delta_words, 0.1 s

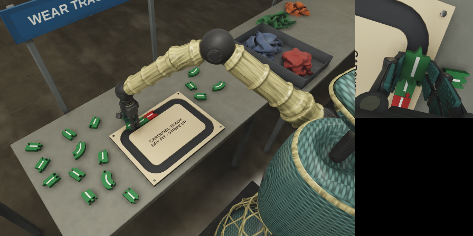R -234 1026 801, 0 100 0, -67 1 74, 43. Base. Camera 1090, 0 78 63, 100 0 0

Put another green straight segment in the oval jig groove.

R down 1 tipaway 0 close 9 B500500500
